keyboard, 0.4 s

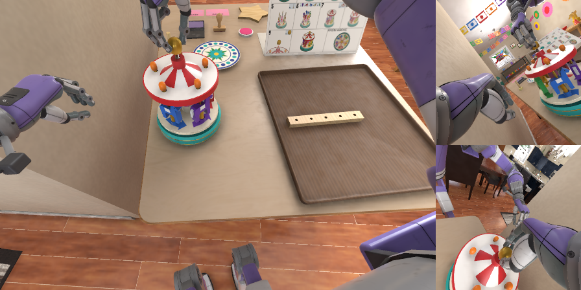R -94 210 382, 0 100 0, -81 0 -59, 22, tips 16 27 124, 23 65 126, 6 63 125, -11 43 56. L -296 296 273, 10 87 49, -17 50 -85, 10, tips 15 -34 125, 21 -60 126, 4 -59 125, -12 -60 122. Base. Head -18 59. Camera 1204, 0 86 51, 100 0 0

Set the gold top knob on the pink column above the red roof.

R> f7 x15
